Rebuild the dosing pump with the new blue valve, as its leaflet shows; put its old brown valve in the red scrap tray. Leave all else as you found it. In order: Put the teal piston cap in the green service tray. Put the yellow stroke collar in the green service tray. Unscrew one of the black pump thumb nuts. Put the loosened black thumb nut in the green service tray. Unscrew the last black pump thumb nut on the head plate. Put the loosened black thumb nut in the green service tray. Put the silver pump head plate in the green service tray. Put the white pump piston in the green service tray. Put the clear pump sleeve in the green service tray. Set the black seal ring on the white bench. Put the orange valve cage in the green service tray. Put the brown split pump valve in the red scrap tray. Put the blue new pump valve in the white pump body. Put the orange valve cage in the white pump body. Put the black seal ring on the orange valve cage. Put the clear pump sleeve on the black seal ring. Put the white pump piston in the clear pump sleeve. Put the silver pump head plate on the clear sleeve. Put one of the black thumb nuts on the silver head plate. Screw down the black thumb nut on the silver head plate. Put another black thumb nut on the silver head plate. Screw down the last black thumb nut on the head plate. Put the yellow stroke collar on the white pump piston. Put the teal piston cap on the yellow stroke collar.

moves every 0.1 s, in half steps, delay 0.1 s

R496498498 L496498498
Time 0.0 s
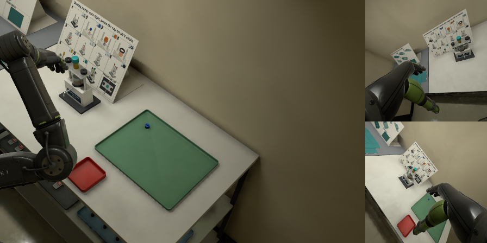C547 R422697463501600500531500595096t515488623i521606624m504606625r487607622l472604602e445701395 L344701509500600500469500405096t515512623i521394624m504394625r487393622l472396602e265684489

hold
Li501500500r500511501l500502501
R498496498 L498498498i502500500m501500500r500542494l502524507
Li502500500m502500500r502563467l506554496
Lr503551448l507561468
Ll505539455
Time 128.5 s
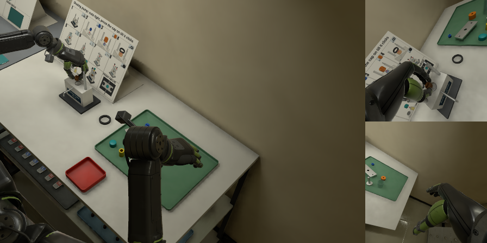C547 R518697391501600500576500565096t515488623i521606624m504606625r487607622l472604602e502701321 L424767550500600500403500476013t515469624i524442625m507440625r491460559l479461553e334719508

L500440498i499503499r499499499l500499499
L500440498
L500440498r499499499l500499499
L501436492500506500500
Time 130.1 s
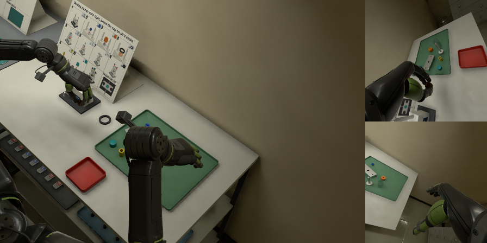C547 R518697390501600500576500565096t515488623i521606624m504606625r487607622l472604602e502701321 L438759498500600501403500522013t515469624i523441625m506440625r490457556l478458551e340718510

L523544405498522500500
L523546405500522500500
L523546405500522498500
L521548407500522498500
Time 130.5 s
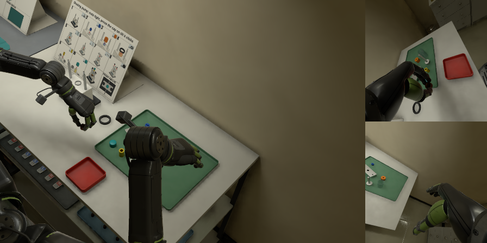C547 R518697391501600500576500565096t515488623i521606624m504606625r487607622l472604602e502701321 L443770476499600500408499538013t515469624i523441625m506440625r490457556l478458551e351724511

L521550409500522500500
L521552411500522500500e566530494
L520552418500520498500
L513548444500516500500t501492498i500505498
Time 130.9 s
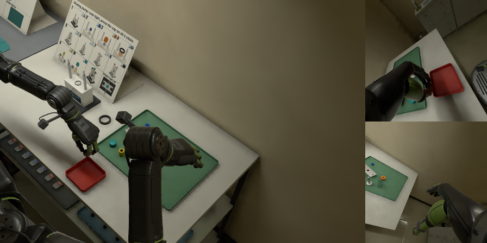C547 R518697390501600500576500565096t515488623i521606624m504606625r487607622l472604602e502701321 L448781457500600500415500553013t515469624i523441625m506440625r490457556l478458551e365731509

L503540474500512500500t501493498m500502499
L497522494
L496506500498502498500i499504499
hold
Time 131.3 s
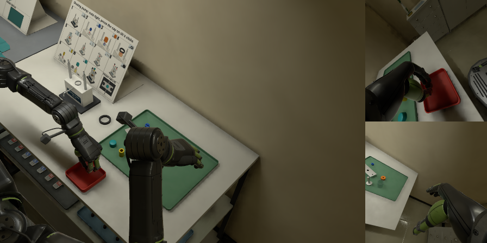C547 R518697390501600500576500565096t515488623i521606624m504606625r487607622l472604602e502701321 L449789451500600500420499559013t515469624i524441625m506440625r490457556l478458551e367734508

hold
hold
hold
hold
L498498502
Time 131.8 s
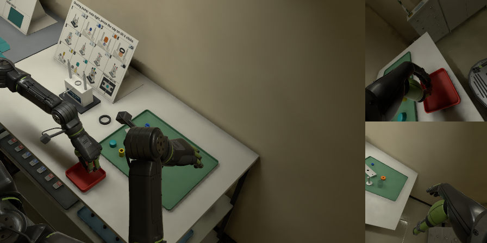C547 R518697390501600500576500565096t515488623i521606624m504606625r487607622l472604602e502701321 L450789451500600500420500560013t515469624i524441625m506440625r490457556l478458551e367734508

hold
hold
hold
L496512500
L496528500
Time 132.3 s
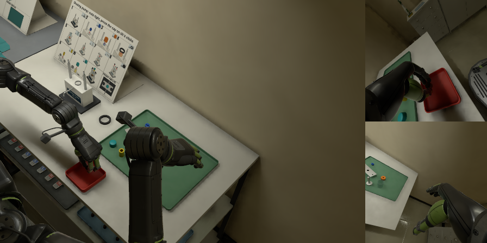C547 R518697390501600500576500565096t515488623i521606624m504606625r487607622l472604602e502701321 L450789451500600500420500560013t515469624i524441625m506440625r490457556l478458551e367735508

L498538500
L498538500
L498530498
L498520500502500500500
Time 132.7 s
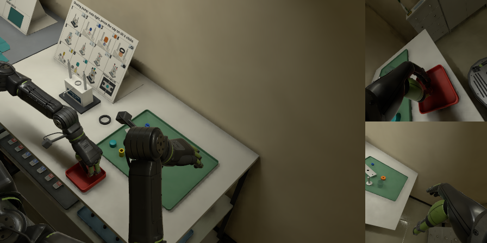C547 R518697390501600500576500565096t515488623i521606624m504606625r487607622l472604602e502701321 L449797451500600500420500560013t515469624i524441625m506440625r490457556l478458551e367739507

hold
L496504500i499505498
Lt501492498i499506498m500503499
Lt501491498
Lt501493498i499505498
L496500500t500498500i499501500m500501500
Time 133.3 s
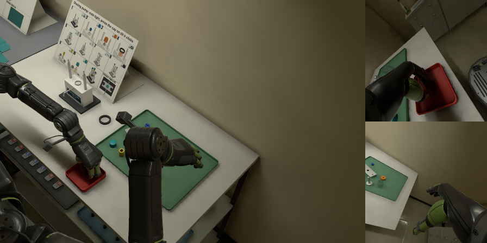C547 R518697390501600500576500565096t515488623i521606624m504606625r487607622l472604602e502701321 L450798451500600500420500560014t515469624i524441625m506440625r490457556l478458551e367739507

L496498500t500501500i500499500m500499500
Lt500503500i500497500m500496500
L496498500t500505500i500495500m500494500
L496496500t500507500i500490500m500491500r500501502l501502503
L498490500t500503500i500492500m500494500r500502506l500501503
L498474500i500496500m500497500r500501504l500501504
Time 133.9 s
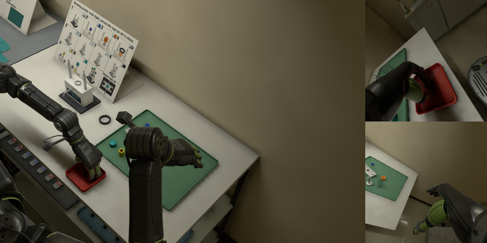C547 R518697390501600500576500565096t515488623i521606624m504606625r487607622l472604602e502701321 L449798451500600500420500560027t515475624i524433625m506432625r490458557l478459553e367739507

L498456502500498500500r500501503
L505444510500486500500r500500502
L514440519500474500500l500500502
L528460539500468500500r500500502e505480506
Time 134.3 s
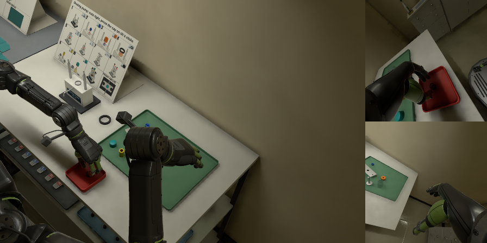C547 R518697390501600500576500565096t515488623i521606624m504606625r487607622l472604602e502701321 L451787453500600500414500551029t515475624i524431625m506431625r490459562l478459556e367735508

L542482558500464500500r500500502e512488501
L551496567500462500500r500500502l501500501e514498499
L553498569500464498500r500500502e518502496
L553496571500464498500e522500496
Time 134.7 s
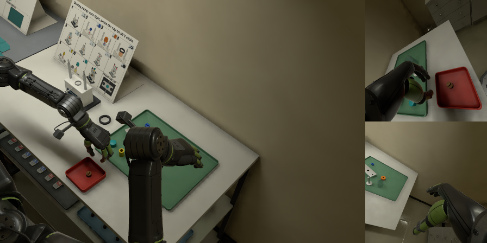C547 R518697390501600500576500565096t515488623i521606624m504606625r487607622l472604602e502701321 L461785465500600500404500529029t515475624i524432625m506431625r490459564l478460558e370733508

L551496571500462500500l500501501e528500495
L551498571502462500500r500500501e531502493
L553498571502464498500e537502490
L553498571502464498500e539498490
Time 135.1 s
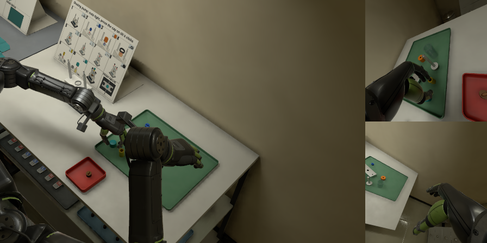C547 R518697390501600500576500565096t515488623i521606624m504606625r487607622l472604602e502701321 L473785481499600500400499501029t515475624i524432625m506431625r490459566l478460559e377733507

L553498571500464500500l501500501
L553498573500462500500
L553498573502462498500
L553498571502464498500
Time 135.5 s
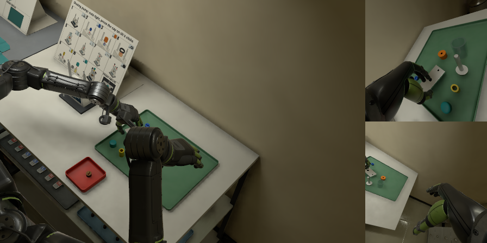C547 R518697390501600500576500565096t515488623i521606624m504606625r487607622l472604602e502701321 L485785497499600499404499473029t515475624i524432625m506431625r490459566l479461560e387733503

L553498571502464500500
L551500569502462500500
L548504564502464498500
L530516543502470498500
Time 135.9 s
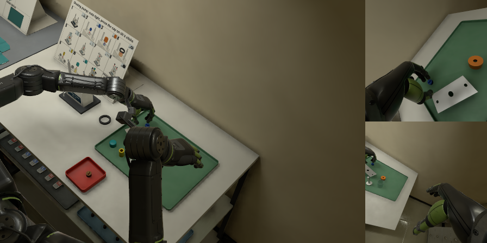C547 R518697390501600500576500565096t515488623i521606624m504606625r487607622l472604602e502701321 L497785513499600499415499447029t515475624i524432625m506431625r490459566l479460560e401732496

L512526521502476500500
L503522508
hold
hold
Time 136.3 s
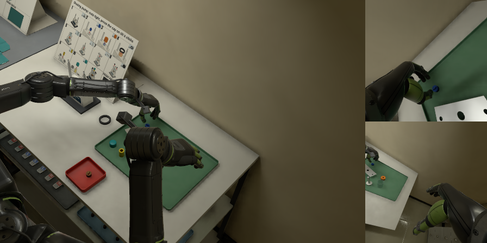C547 R518697390501600500576500565096t515488623i521606624m504606625r487607622l472604602e502701321 L501790517499600500423499436029t515475624i524432625m506431625r490459566l479460560e405733492

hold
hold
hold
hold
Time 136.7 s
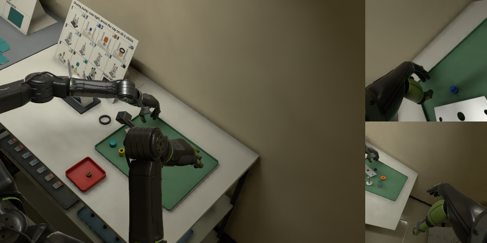C547 R518697390501600500576500565096t515488623i521606624m504606625r487607622l472604602e502701321 L501790517500600500423500436029t515475624i524432625m506431625r490459566l479460560e405733492

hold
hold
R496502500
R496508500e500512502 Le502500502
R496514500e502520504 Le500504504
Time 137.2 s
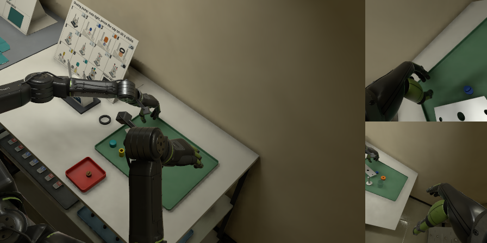C547 R518698390501600500576500565096t515488623i521606624m504606625r487607622l472604602e502702320 L501790517500600500423500436029t515475624i524432625m506431625r490459566l479460560e405733493

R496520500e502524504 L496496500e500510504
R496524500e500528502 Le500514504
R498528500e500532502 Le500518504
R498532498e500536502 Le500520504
